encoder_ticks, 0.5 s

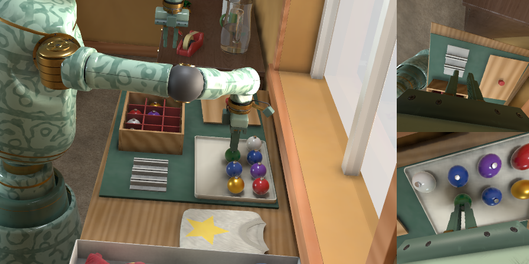R joints 107 34 -113 78 -106 84 34, 592 -232 831, 0 0 -100, -28 -96 0, 10. L joints 120 48 -105 104 -111 104 -85, 510 239 958, 0 0 -100, 96 -28 0, 20. Torso joints 240. Base. Camera -31 -1631 1768, 29 81 -51, 95 -29 9
3266,2434,762,2938,843,3008,2435,10,3416,2592,853,3227,786,3227,1080,20,240,0,0,2048

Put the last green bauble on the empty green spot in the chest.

3330,2441,766,2961,855,3070,2416,7,3416,2593,853,3227,786,3227,1080,20,240,0,0,2048
